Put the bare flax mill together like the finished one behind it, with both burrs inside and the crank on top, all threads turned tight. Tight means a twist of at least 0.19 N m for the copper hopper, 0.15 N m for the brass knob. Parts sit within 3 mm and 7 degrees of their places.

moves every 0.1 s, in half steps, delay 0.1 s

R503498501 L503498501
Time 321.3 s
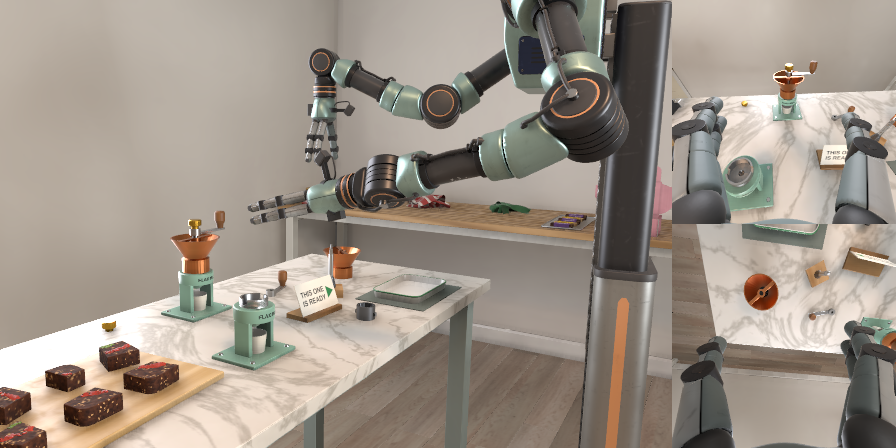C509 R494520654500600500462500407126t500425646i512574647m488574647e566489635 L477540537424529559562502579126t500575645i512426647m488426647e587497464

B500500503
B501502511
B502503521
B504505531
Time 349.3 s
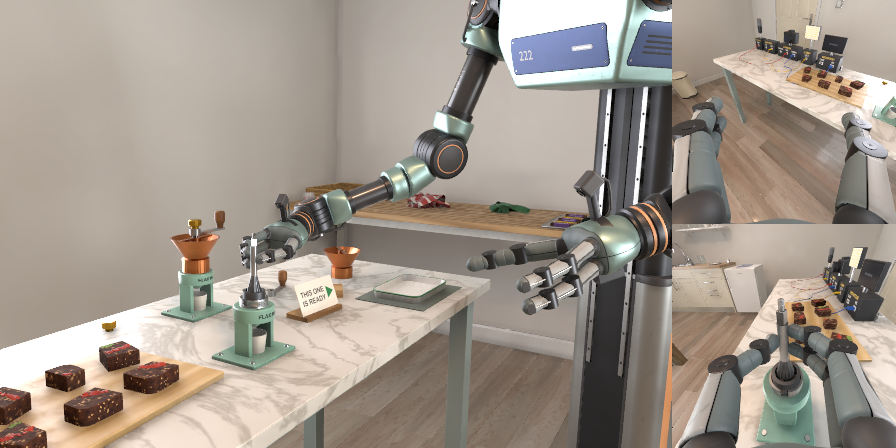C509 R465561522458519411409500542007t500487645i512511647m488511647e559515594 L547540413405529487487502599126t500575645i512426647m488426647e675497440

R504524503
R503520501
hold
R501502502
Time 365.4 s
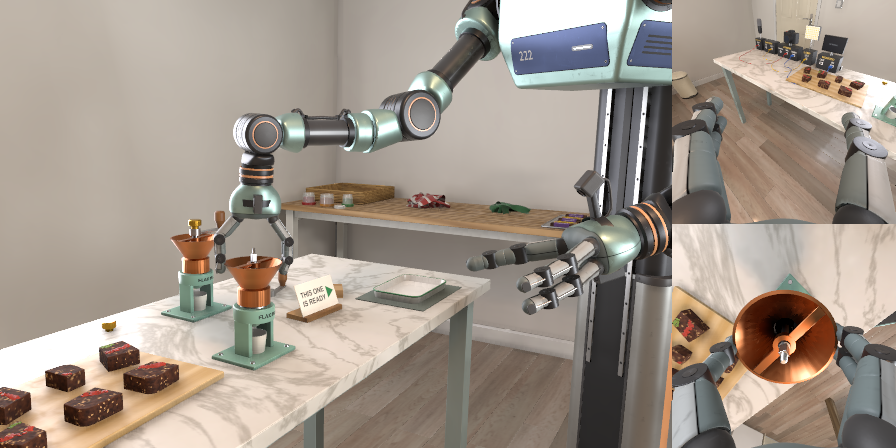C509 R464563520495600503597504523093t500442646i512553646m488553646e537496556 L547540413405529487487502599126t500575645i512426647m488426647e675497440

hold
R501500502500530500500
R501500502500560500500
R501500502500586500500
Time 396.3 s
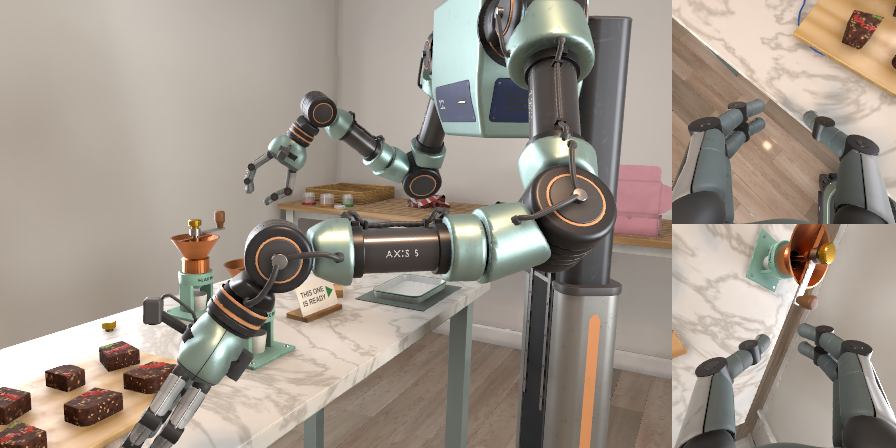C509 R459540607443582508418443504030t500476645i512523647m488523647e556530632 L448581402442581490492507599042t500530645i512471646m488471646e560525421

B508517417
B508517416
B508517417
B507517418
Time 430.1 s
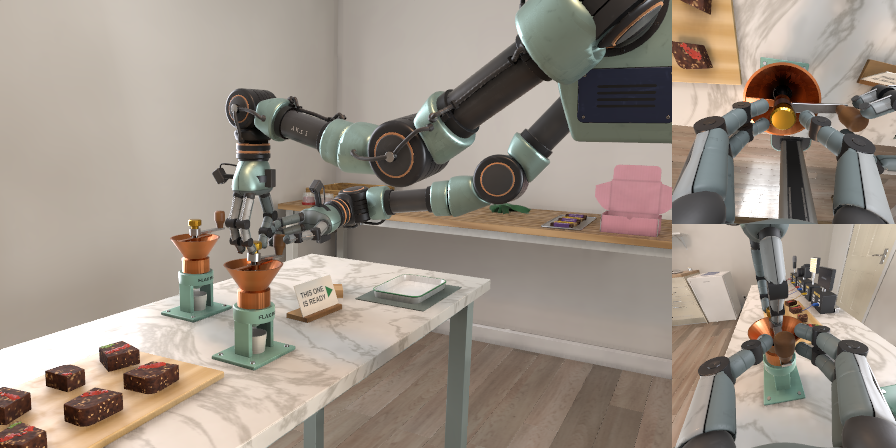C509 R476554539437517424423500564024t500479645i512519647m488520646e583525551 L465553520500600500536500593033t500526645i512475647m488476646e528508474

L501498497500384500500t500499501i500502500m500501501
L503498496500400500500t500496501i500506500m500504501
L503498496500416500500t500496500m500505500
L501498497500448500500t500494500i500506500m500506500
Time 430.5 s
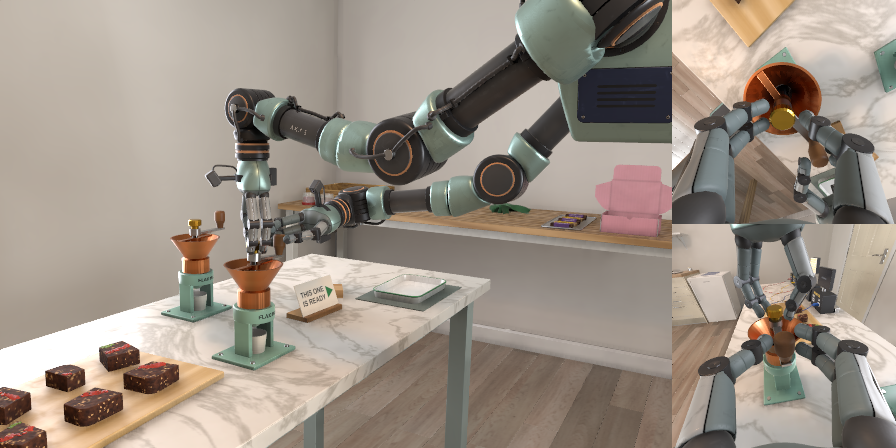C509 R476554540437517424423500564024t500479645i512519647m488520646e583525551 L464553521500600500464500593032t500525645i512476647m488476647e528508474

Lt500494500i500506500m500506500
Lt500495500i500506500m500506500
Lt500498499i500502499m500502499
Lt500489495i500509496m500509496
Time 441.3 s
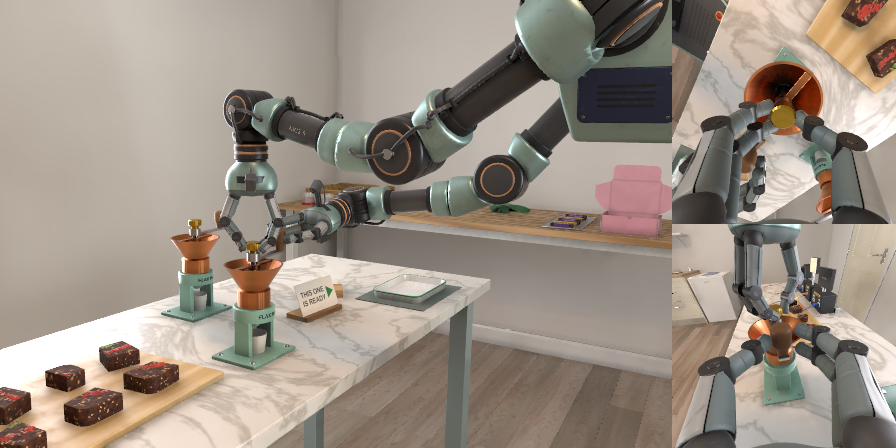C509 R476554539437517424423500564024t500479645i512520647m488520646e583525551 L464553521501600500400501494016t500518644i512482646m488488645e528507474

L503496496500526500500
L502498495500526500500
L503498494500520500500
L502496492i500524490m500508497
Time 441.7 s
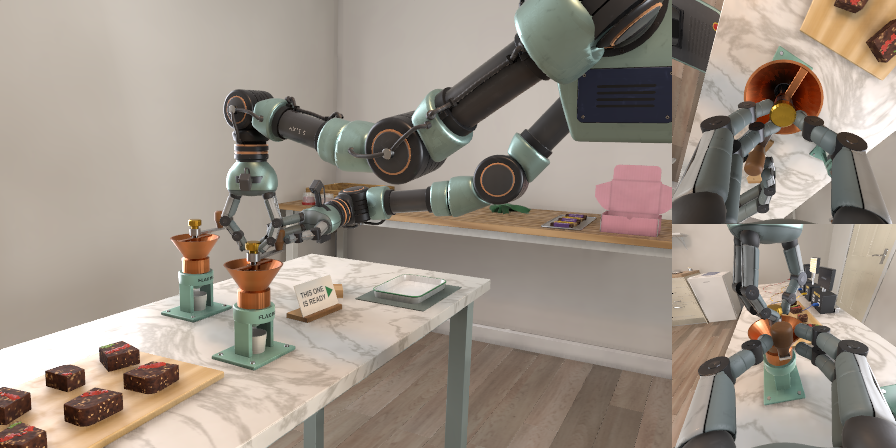C509 R476554540437517424423500564024t500479645i512520647m488520646e583525551 L464553521501600500400501508015t500517644i512481646m488490645e528507474

hold
hold
L502496492498498501500t500485494i500516494m500504498
Rt500502500 L502496492499494503500t500496499i500504499m500501499
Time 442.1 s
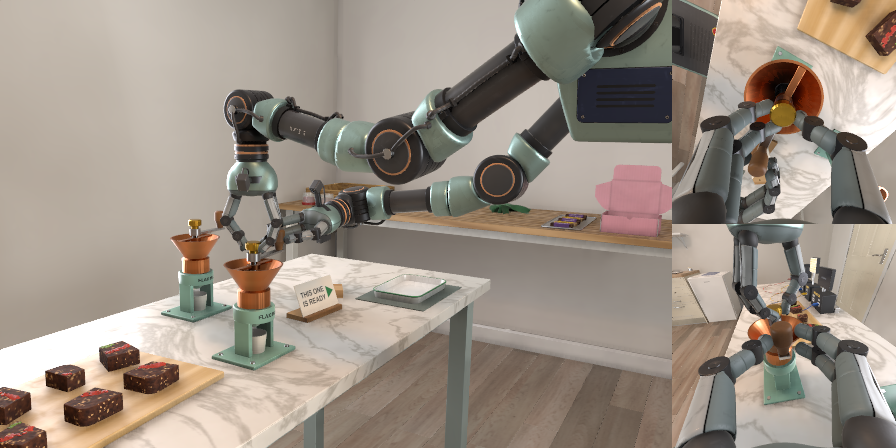C509 R476554540437517424423500564023t500480645i512520647m488520646e583525551 L464553521501600500401501513014t500517644i512481646m488491645e528507474

L501496490501490502500t500501500i500499500m500499500
L501496490500482500500t500502500i500498500m500498500
Rt500501500 L501498490500464500500t500503500i500497500m500497500
L501498490500448500500t500505500i500495500m500493500
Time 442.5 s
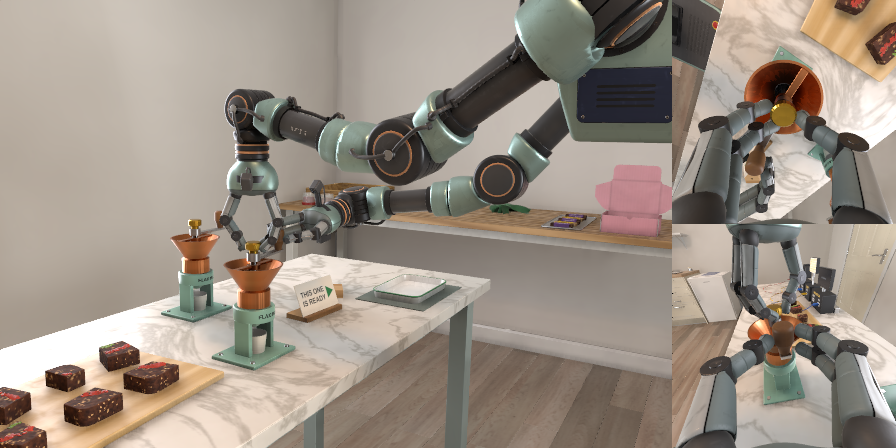C509 R476554540437517424423500564022t500481645i512520647m488520646e583525551 L464553521500600500400500502020t500520645i512479647m488488646e528508474

Rt500499500 L501498490500436500500t500506500m500488500
L502498492500434500500t500497501i500505500m500496501
Rt500498500 L503498496500446500500t500496501i500505500m500498501
L504498498500462500500t500496500i500506500m500499501
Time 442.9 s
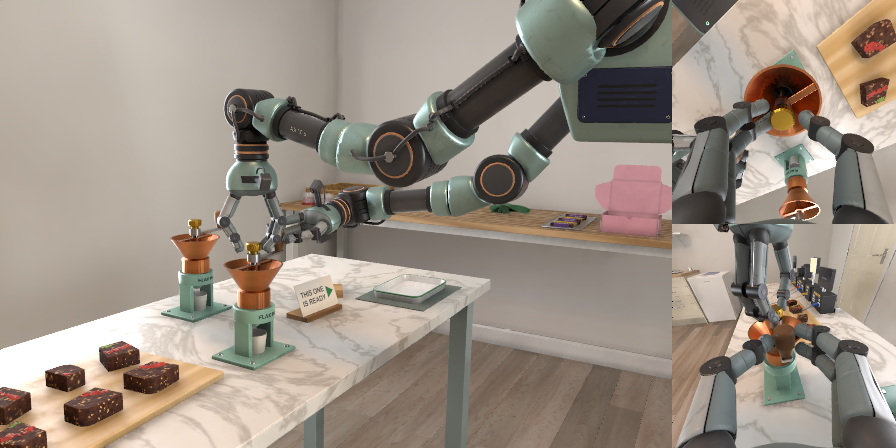C509 R476554539437517424423500564023t500480645i512520647m488520646e583525551 L464553520500600500407500463030t500525645i512476647m488479646e528508473

L502498499500480500500t500494500i500506500
Lt500494500i500506500
Lt500497500i500502500
Lt500493497i500507497m500507498
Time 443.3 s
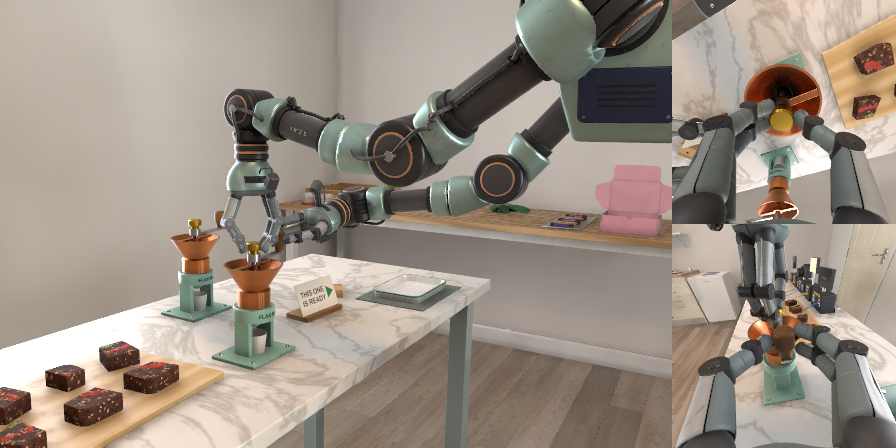C509 R476554540437517424423500564024t500479645i512520647m488520646e583525551 L464553520500600500416500446021t500519646i512482647m488479647e528508473

Lt500485493i500513495m500514496
Lt500478489i500519492m500519493
L504498498500502500500t500482492i500516494m500515495
L504496498500514500500
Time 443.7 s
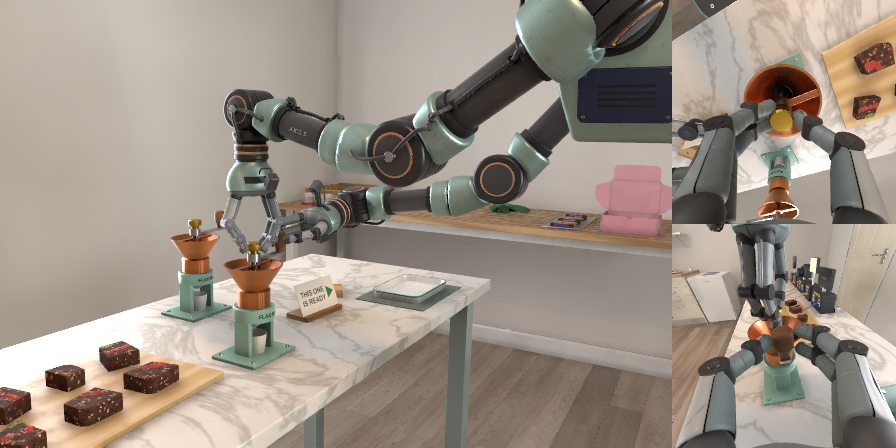C509 R476554539437517424423500564024t500479645i512520647m488520646e583525551 L464553520500600500415500447018t500517645i512483647m488481646e528508473

L502496499500526500500
L502496499500530500500
L502496499500530500500t500480491i500517494m500516495
Rt500502500 L502496499500526500500t500478490i500518493m500518494
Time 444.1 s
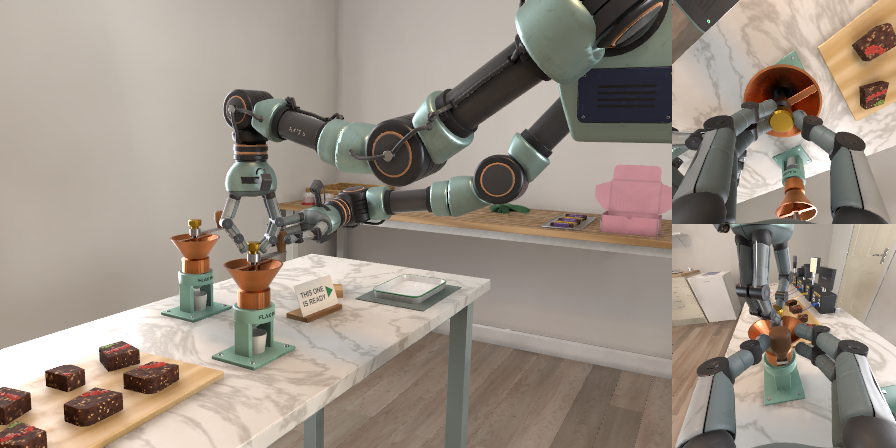C509 R476554539437517424423500564026t500477646i512520647m488520646e583525551 L464553520501600500407501463017t500517645i512484646m488481646e528508473

Rt500503500 L504496498500522500500t500476488i500519492m500520493
Rt500504499 L504496498501514502500m500520492
Rt500505499
hold
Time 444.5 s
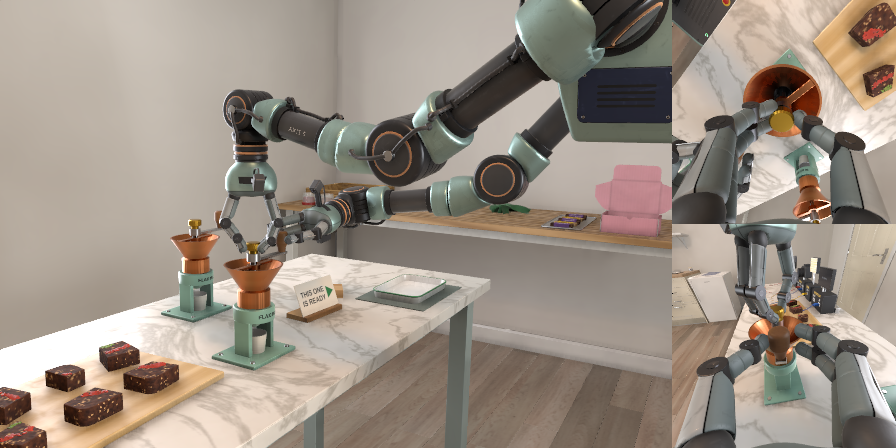C509 R476554539437517424423500563027t500476646i512520647m488520646e583525551 L464553520500600500403500475017t500517645i512485646m488481646e528508473

Rt500506499
Lt500481492i500514495m500515495
Rt500506498 L504494498t500493498i500505499m500505499
Rt500506498 L504490498t500501500i500499500m500499500
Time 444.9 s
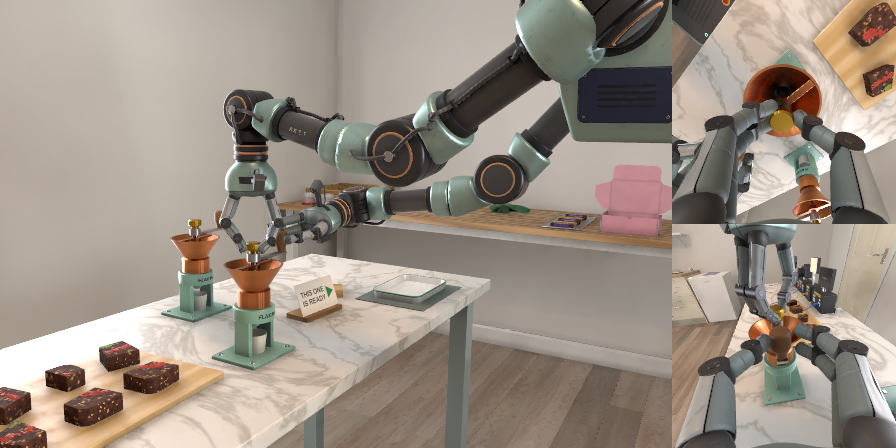C509 R476554539438517424423500563025t500478646i512520647m488520646e583525551 L464553520500600500403500475017t500517645i512485646m488481647e528508473

L502476499t500502500i500498500m500498500
Rt500499499i500504500m500504500 L500458500t500503499i500497499m500497499
R504496498t500492500i500509500m500508500 L496440500502500504500t500503499i500496499m500497499
R505494502t500494500i500504499m500503500 L488432500505500509500t500512500i500487500m500489500
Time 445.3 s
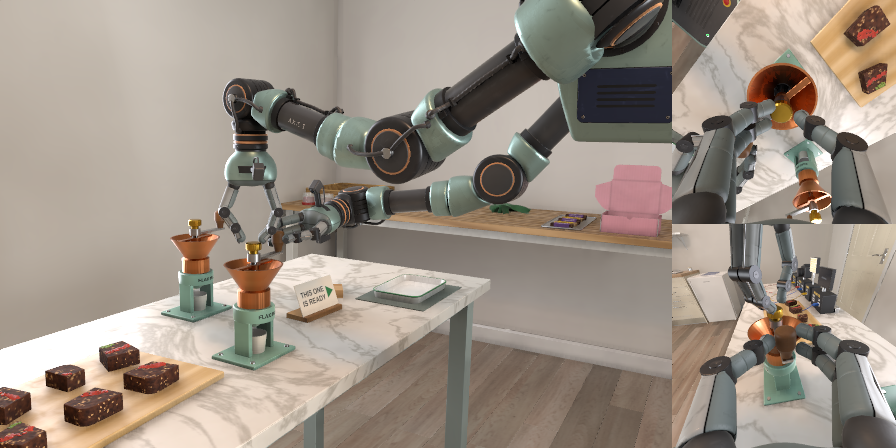C509 R476554539437517424423500564023t500481644i512521647m488522646e583525551 L464547520500600501403500475022t500520645i512482646m488479647e527507474

R514492513t500487501i500510500m500509500 L462430502513498520500t500513500i500485500m500489500
R525492525t500490501m500508500 L436430503524494530500
R533492534 L422436504527492537500
R538492543t500496500m500504500 L420442503529494541500
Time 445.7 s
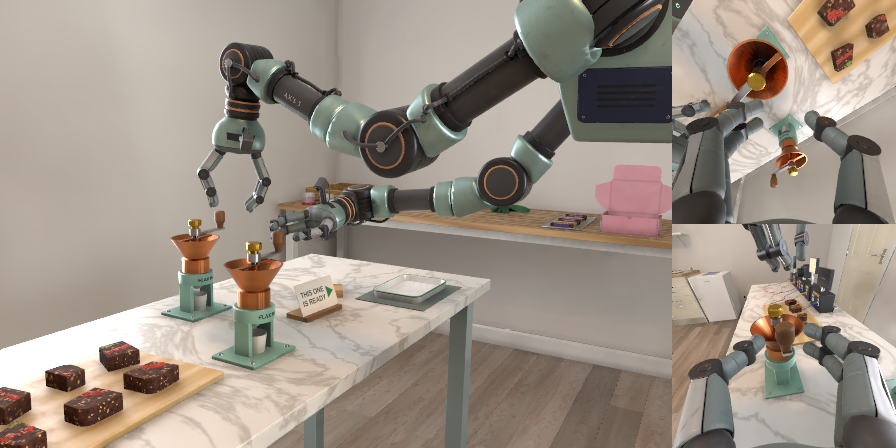C509 R479553543437518424423500564045t500468645i512531647m488531647e586526553 L453532521483598513405487471047t500533645i512469646m488468647e525505473

R542496555506502499500 L430452502527496540500
R544500563514502497500 L444462501523496533500
R533508564527504494500 L460472502516496525500
R520518557535506492500 L470478500512498518500
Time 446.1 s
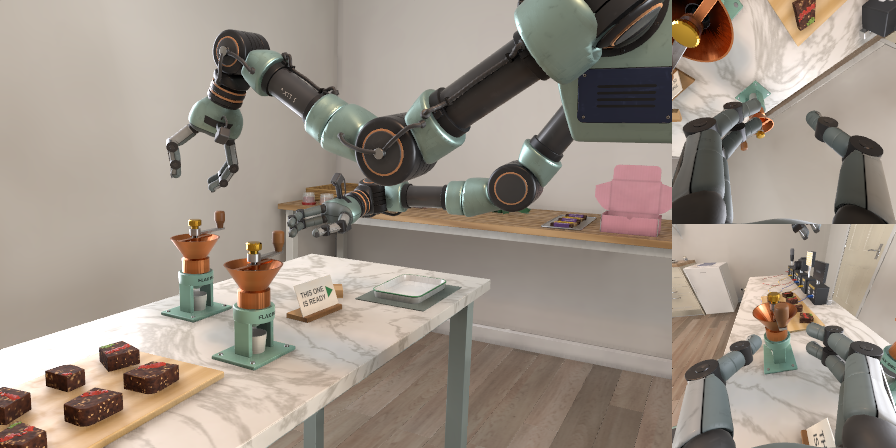C509 R487553556437525427424496565049t500466645i512532647m488533647e593529558 L437522522457586529412469464049t500534645i512467646m488467646e524508469

R510516543533506493500 L486488499508498510500
R504512528525504495500
R503506514
R502500504504500498500
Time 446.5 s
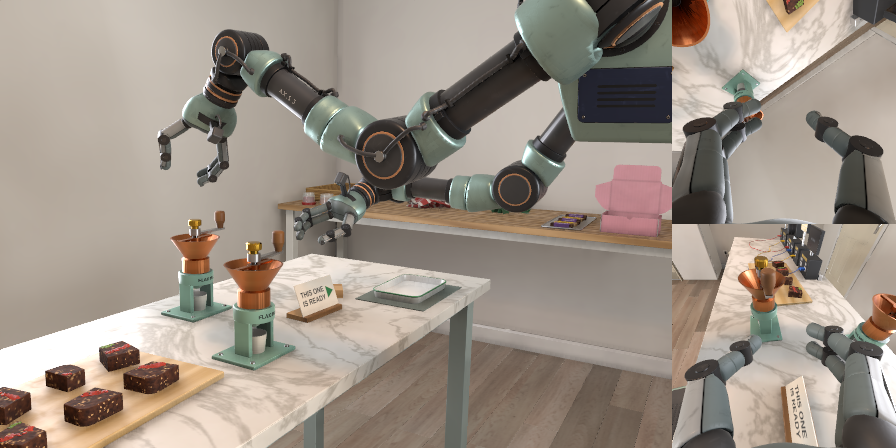C509 R489557565436542436426486565049t500466645i512532647m488533647e596529561 L434520523452582532415465461049t500534645i512467646m488467646e524509468

hold
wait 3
R503498496
hold
R503498496
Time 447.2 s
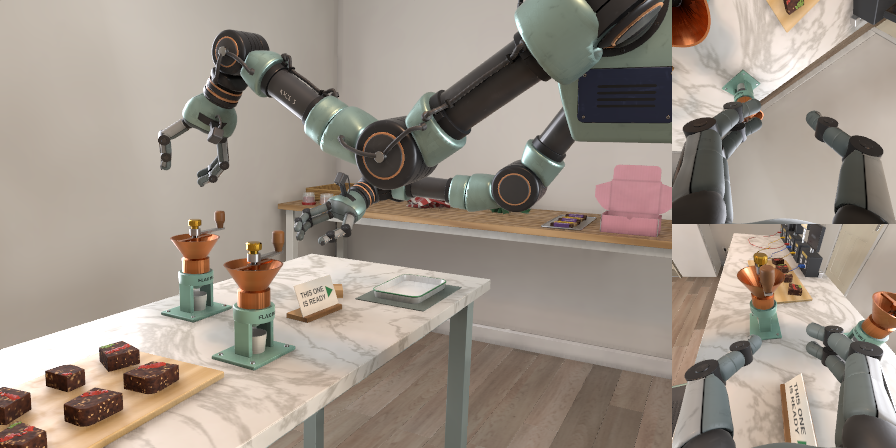C509 R489557565436543436426486565049t500466645i512532647m488533647e596529562 L434520523452582532415465461049t500534645i512467646m488467646e524509468

hold
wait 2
R498490480495498496500t500505500i500495500m500495500
R492484461489496492500
R482480442488496491500i500495500m500495500
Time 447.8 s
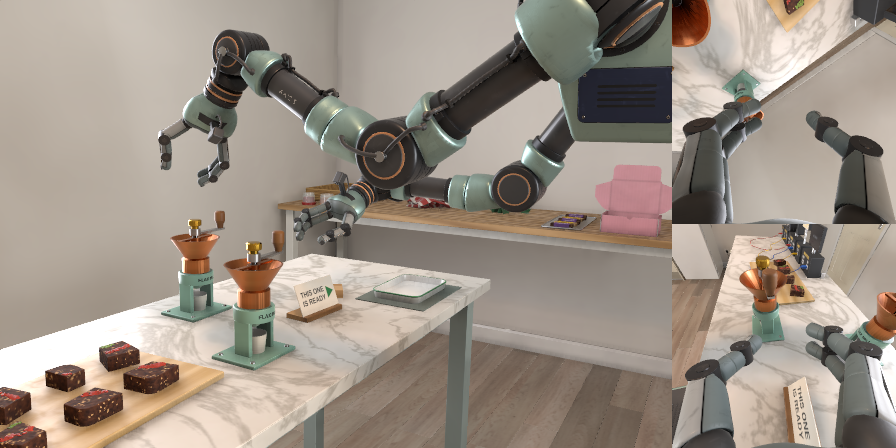C509 R489557563437543435425488565049t500467645i512532647m488532647e595529561 L434520523452582532415465461049t500534645i512467646m488467646e524509468

R471482431488496491500t500501500i500499500m500499500
R467486432492496493500t500506499i500495499m500496499
R466492439495498496500t500502500i500498500m500498500
R468494449t500505499i500496499m500496499
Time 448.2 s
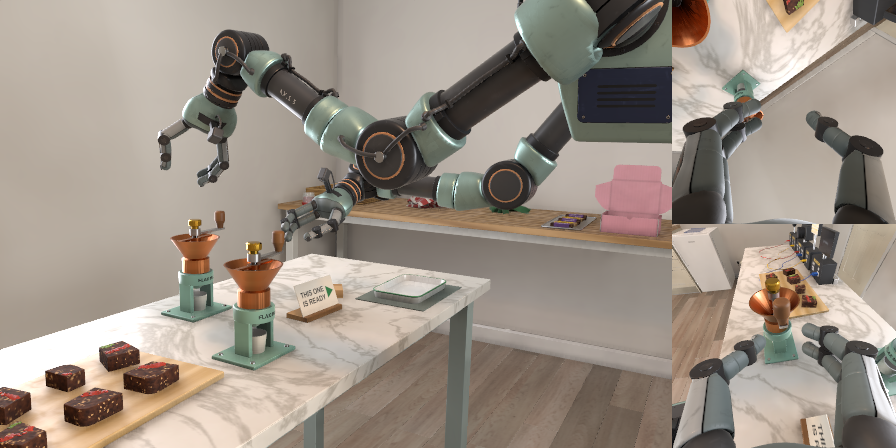C509 R482553548442541429423499563037t500472645i512526646m488527646e589528555 L434520523452582532415465461049t500534645i512467646m488467646e524509468

R473496460t500500501i500501500m500499500
R478496469i500501500
R485498476t500502501i500498501m500497501
R494498485t500504499i500497500m500498500
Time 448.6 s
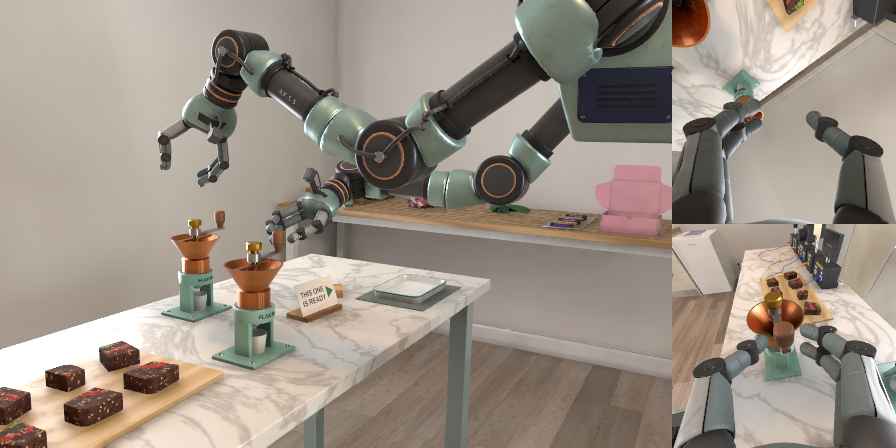C509 R476553540442541429423500563035t500474646i512526646m488526646e583526549 L434520523452582532415465461049t500534645i512467646m488467646e524509468

Rt500504499i500497500m500498500
R506498499t500503499m500498499
R506498499t500509497i500494498m500494498
Rt500501500i500499500m500499500
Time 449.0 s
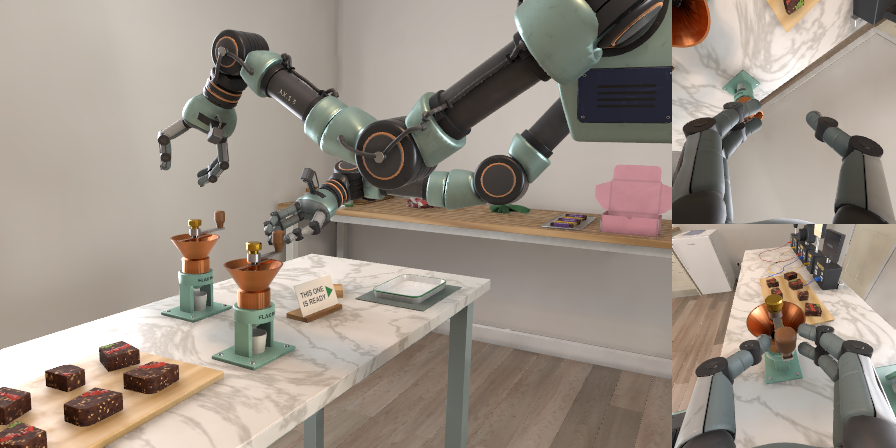C509 R476553539442541429423500563028t500478645i512523646m488523646e583526548 L434520523452582532415465461049t500534645i512467646m488467646e524509468

Rt500506498i500494498m500495499
Rt500497502i500500501m500500502
Rt500500501i500499500m500500501
Rt500504499i500496499m500497499
Rt500498501i500500501m500500501
R504498500m500500501
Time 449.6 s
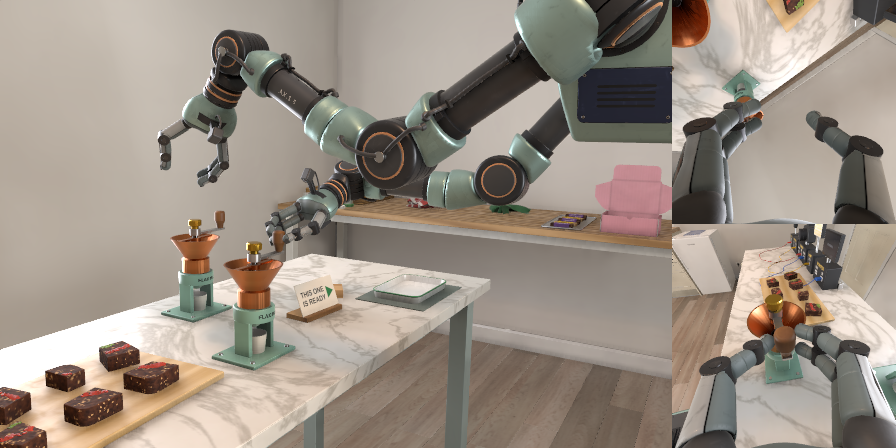C509 R476553539442541429423500563020t500482644i512519646m488519646e583526548 L434520523452582532415465461049t500534645i512467646m488467646e524509468

Rm500501501
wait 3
R504496498
R505496497
hold
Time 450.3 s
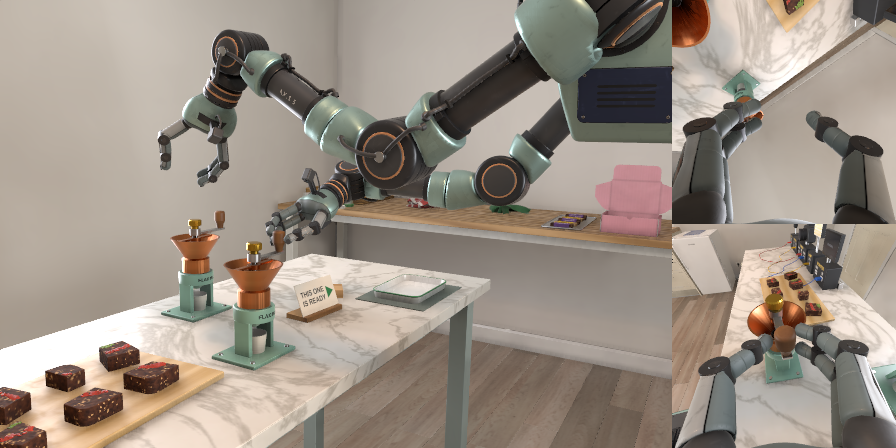C509 R476553539442541429423500563024t500479646i512520647m488520647e583526548 L434520523452582532415465461049t500534645i512467646m488467646e524509468

R505498497
R504496498t500496500i500504500m500504500
Rt500494500i500506500m500506500
R502496499
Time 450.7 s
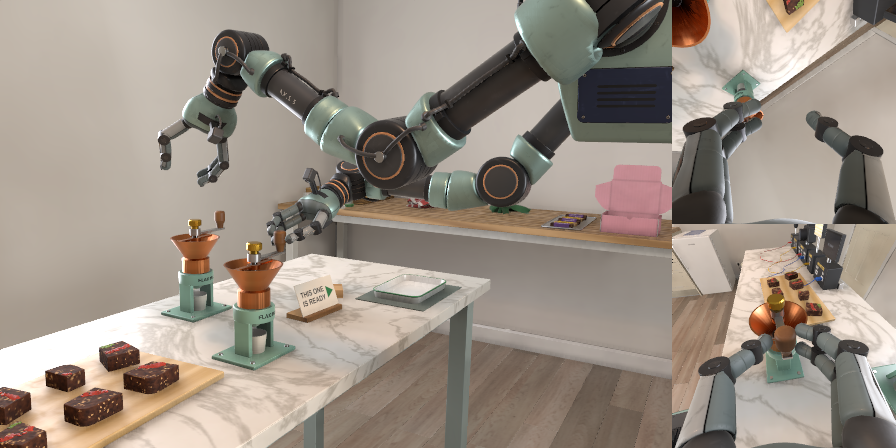C509 R476553539442541429423500563025t500478646i512521647m488520647e584526548 L434520523452582532415465461049t500534645i512467646m488467646e524509468

R502496499
hold
hold
hold
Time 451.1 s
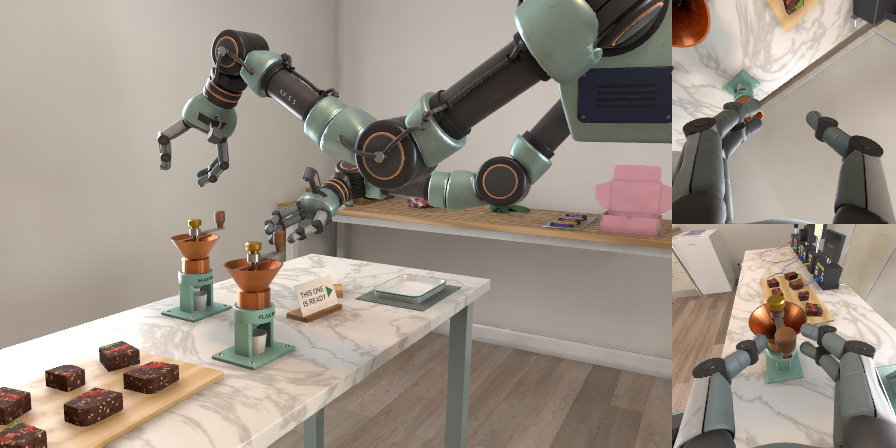C509 R476552539442541429423500563036t500473646i512526647m488526647e583526548 L434520523452582532415465461049t500534645i512467646m488467646e524509468

R514494513t500492500i500508500m500508500
R524490528t500491500i500509500m500510500
R531488535
R536488540501500497500
R542486548506502494500t500498500
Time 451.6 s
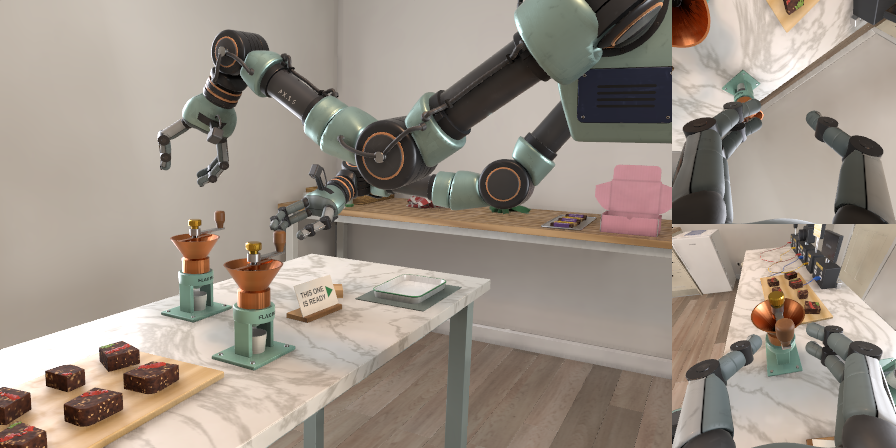C509 R479551543442541429423499563049t500466646i512532647m488532647e587528551 L434520523452582532415465461049t500534645i512467646m488467646e524509468

R546484555510504492500
R546486550511506491500
R540488544510504492500
R531490535508504493500
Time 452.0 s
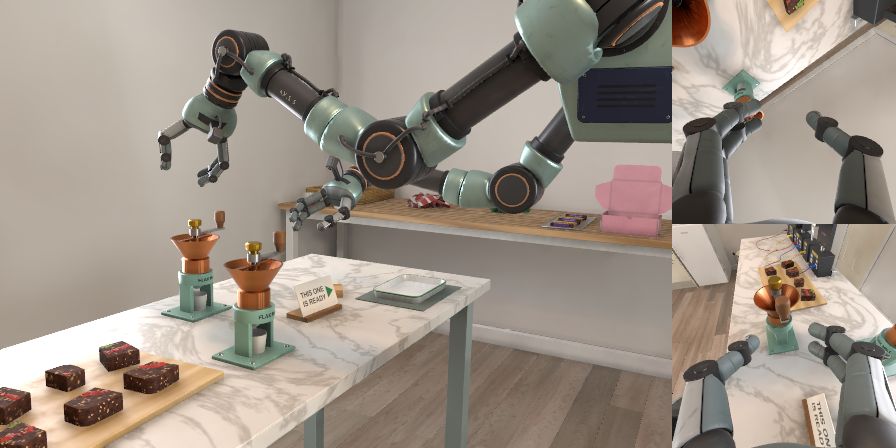C509 R489548555442548434425500566054t500464646i512535647m488535647e593530556 L434520523452582532415465461049t500534645i512467646m488467646e524509468

R522492524504502495500
R513496511
hold
R502498499
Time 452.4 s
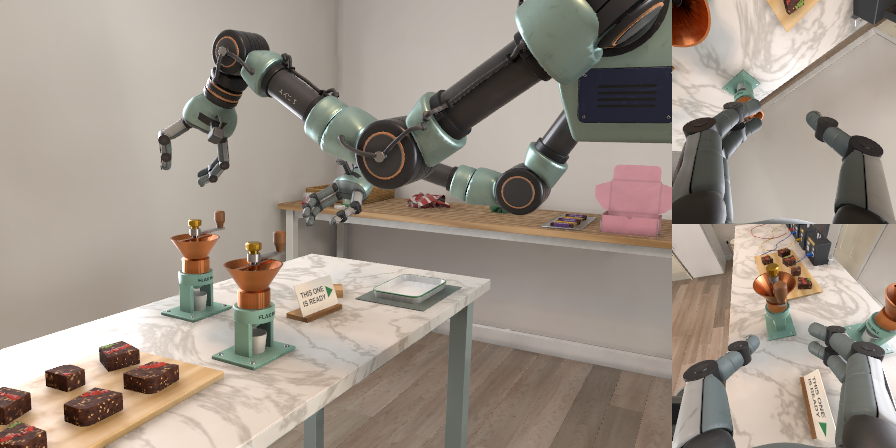C509 R495547561443552437426500567054t500464646i512535647m488535647e597531560 L434520523452582532415465461049t500534645i512467646m488467646e524509468

hold
hold
hold
hold
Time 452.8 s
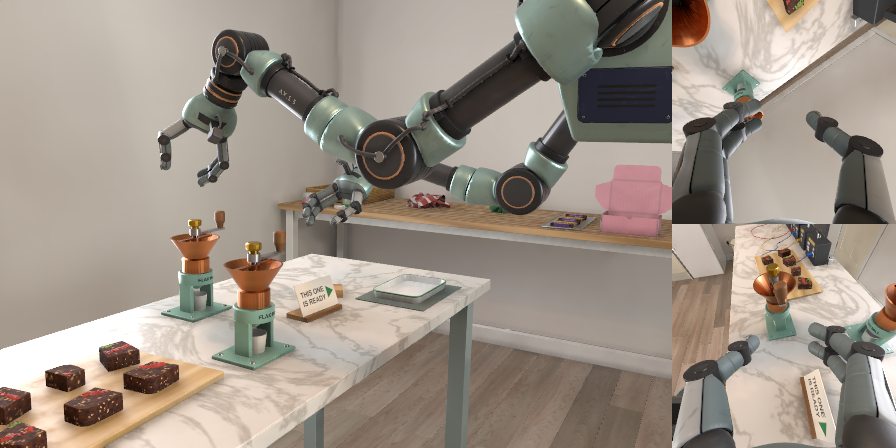C509 R495547561443552437426500567054t500464646i512535647m488535647e597530560 L434520523452582532415465461049t500534645i512467646m488467646e524509468

hold
hold
hold
hold
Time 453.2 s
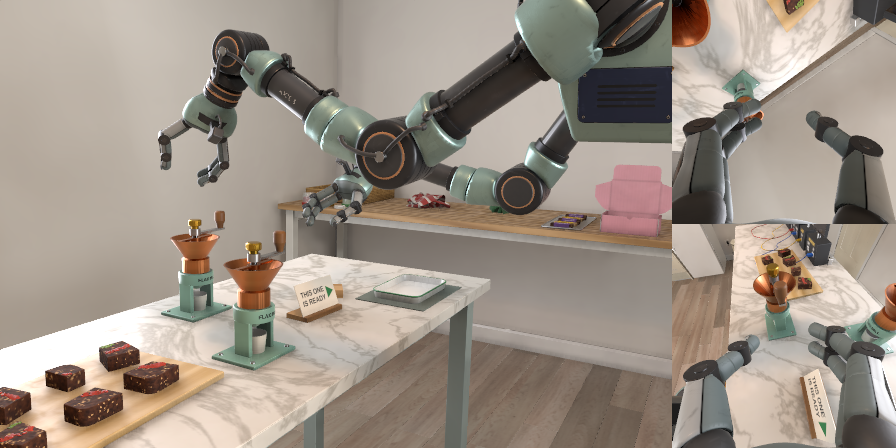C509 R495547561443552437426500567054t500464646i512535647m488535647e597530560 L434520523452582532415465461049t500534645i512467646m488467646e524509468

done
